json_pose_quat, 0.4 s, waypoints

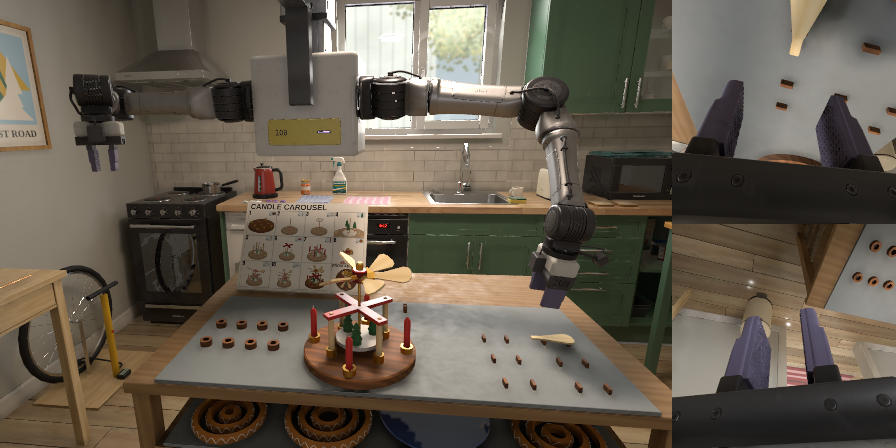R 339 -430 1287, 1 0 -100, -48 87 0, 28. L 268 603 998, -16 -13 -98, 98 6 -17, 62. Base. Camera 1161 301 1360, -95 -19 -23, -19 98 -1
{"right": {"position": [0.339, -0.430, 1.287], "rotation": [0.003, -0.250, 0.968, 0.001], "gripper": 0.028}, "left": {"position": [0.268, 0.603, 0.998], "rotation": [0.015, -0.677, -0.729, 0.100], "gripper": 0.062}, "base": [0.000, 0.000, 0.000]}

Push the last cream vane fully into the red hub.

{"right": {"position": [0.340, -0.430, 1.287]}, "left": {"position": [0.257, 0.654, 0.921], "rotation": [-0.063, -0.677, -0.730, 0.061]}}
